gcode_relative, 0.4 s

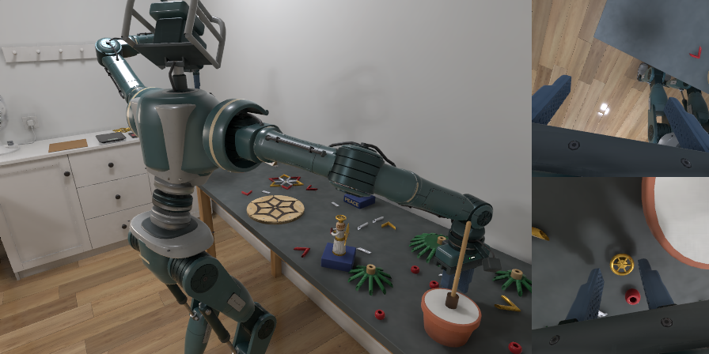R 279 -689 34, 1 0 -100, -90 44 -1, 42. L 338 441 412, 0 0 -100, 0 -100 0, 110. Base. Camera -477 -837 594, 65 66 -37, 70 -71 -3

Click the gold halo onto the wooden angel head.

T1 G91 G1 X-3.8 Y-1.0 Z-11.4 A0.0 B0.0 C0.0 S36.0
